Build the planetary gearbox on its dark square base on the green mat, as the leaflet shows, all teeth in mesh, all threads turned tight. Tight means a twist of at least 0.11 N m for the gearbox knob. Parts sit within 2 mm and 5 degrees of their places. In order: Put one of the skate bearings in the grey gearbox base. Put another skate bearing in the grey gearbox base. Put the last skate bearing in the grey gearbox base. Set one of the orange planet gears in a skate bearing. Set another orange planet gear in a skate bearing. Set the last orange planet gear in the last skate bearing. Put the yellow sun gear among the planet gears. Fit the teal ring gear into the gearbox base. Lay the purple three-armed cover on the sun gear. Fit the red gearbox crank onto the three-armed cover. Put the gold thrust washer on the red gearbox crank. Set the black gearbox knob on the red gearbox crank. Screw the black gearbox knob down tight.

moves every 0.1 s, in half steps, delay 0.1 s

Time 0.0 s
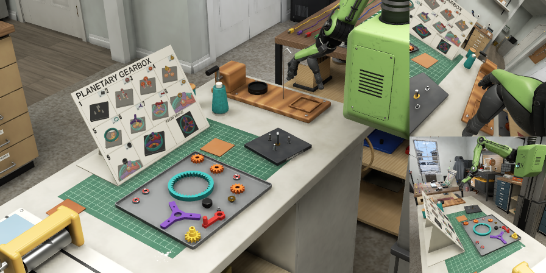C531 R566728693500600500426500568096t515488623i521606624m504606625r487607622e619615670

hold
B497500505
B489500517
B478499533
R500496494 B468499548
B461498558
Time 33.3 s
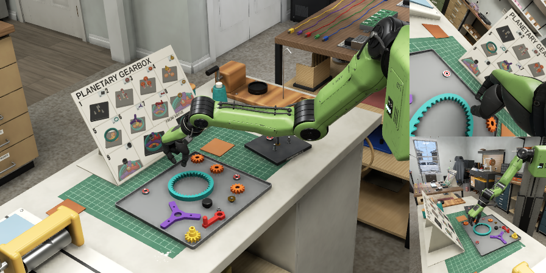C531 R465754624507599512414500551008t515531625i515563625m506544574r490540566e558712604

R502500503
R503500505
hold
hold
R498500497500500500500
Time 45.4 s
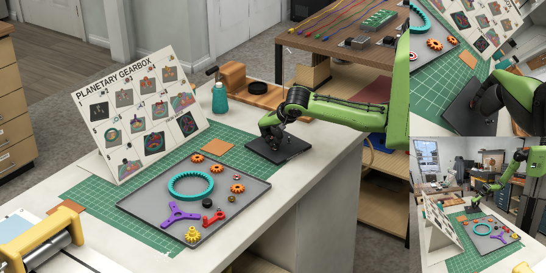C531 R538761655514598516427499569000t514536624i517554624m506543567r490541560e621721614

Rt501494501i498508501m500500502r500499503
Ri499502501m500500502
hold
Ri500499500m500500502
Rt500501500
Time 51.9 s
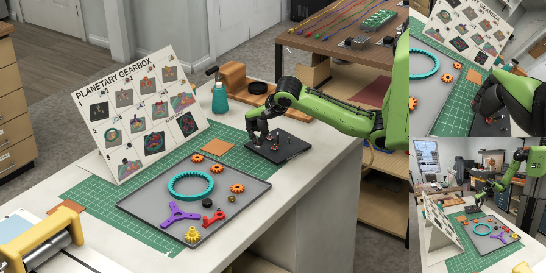C531 R526748641500600500438500579000t516537623i517556625m507545562r490544555e611724608

R550500548500536500500
R548498547501536498500
R545500545501534498500
R541502540500534500500
R541502540500536500500
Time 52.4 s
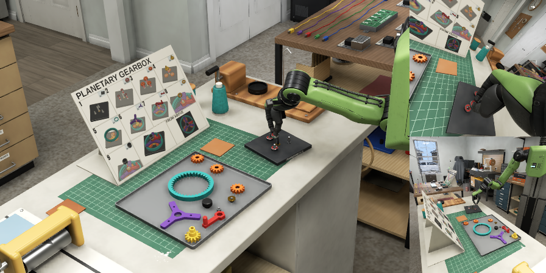C531 R540748654499600500468500595000t516537623i517556624m507545562r490544555e619718618

R539504539501536498500
R538512536501532498500
R535520531501528498500
R522526521500514500500
R509526508500500500500
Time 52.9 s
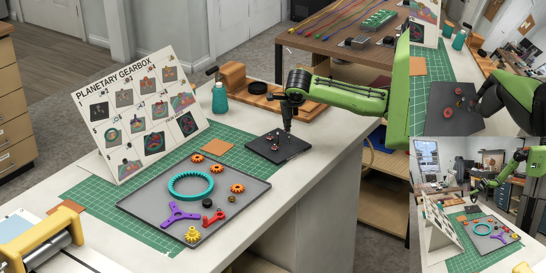C531 R550751664500600500499500600000t516537623i517556624m507545562r490544555e623715623

R503516502
hold
R500500500500498500500
hold
R500500500500500500500
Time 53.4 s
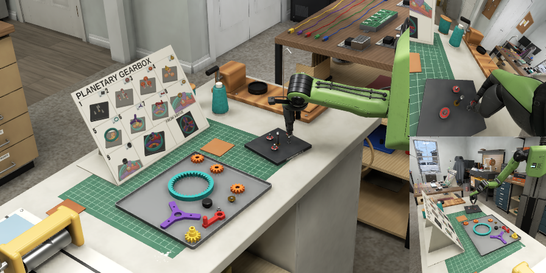C531 R551755665500600500498500600000t516537623i517556624m507545562r490544555e624715623

R500502500500508507500
R501508498500512514500
R501516498501506510500
R500518500500496504500
R500520500500492500500
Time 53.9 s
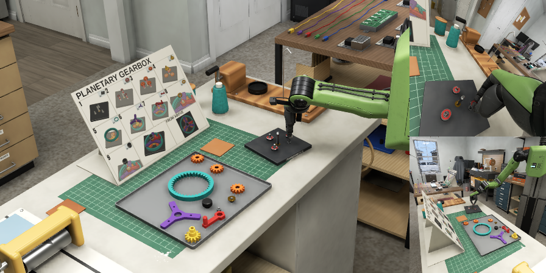C531 R551757665493600500503500600000t516537623i517556624m507545562r490544555e626715622

R500520500500492500500
R498514499500494500500
R498510499500496500500
Rt501507498
Rt501509498i501491497
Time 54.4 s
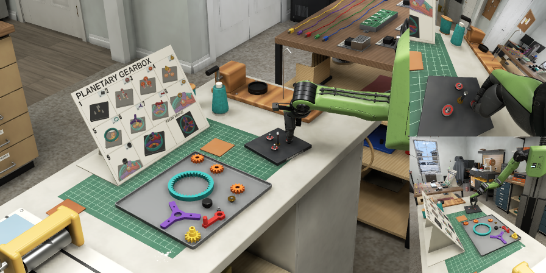C531 R551761665493600500497500600000t515537623i516556624m507545562r490544555e627716621

Rt501510497i501490496
Rt501512496i502488495
Ri502487495
Rt501508497i501491497m500500502r500499503
Rt501500500i500500499m500499505r500499505
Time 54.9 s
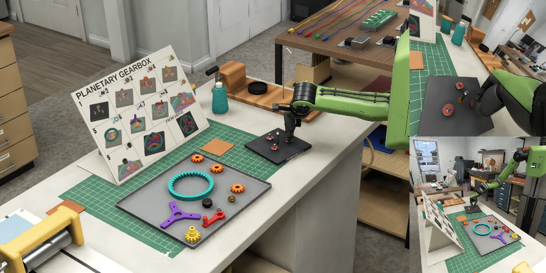C531 R551761665493600500497500600000t515537623i516556625m507545562r490544555e627716621

Rt500494501i499506501m499499510r500497508
Rt500493501i499507501m499499506r500499506
Rt500493501r500499505
Rt500495501i500502500m500500502r500499503
R500500500t500498500
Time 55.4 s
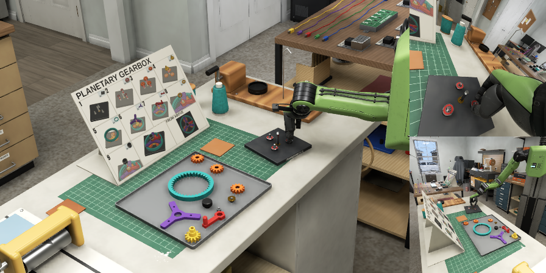C531 R551761665493600500497500600007t515531624i515563625m506543571r490541564e627716621

Rt500501500m500500502
Rm500500502
hold
R500498500
R500488500500504500500
R500474500500508500500
R496462495500512500500
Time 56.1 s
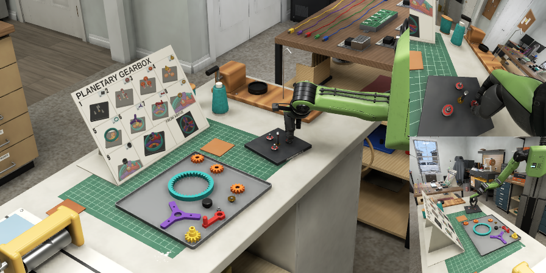C531 R551760665493600500498500600008t515531624i516563625m506543574r490540566e627716621

R491456487499510502500
R481460471501492503500
R469468456501474503500
R462478448499466502500
R460488448499464502500
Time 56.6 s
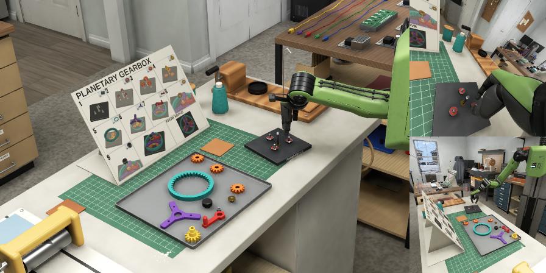C531 R547750659491600500495500600008t515531624i516563625m506543574r490540566e625716621

R461498449499464502500
R463508450499466502500
R469522459499470502500
R477532469499476502500
R487524483499486502500
